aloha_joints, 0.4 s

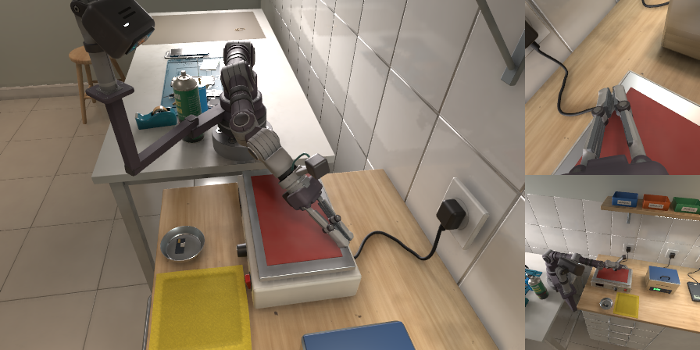R joints 53 74 17 34 -29 34 151, 417 -256 95, 80 2 -60, 2 -100 0, 4. Camera 528 -617 526, -45 61 -65, 80 60 0
[0.921, 1.296, 0.305, 0.595, -0.514, 0.585, 2.632, 0.04]

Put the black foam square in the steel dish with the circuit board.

[0.923, 1.282, 0.310, 0.594, -0.512, 0.598, 2.638, 0.24]
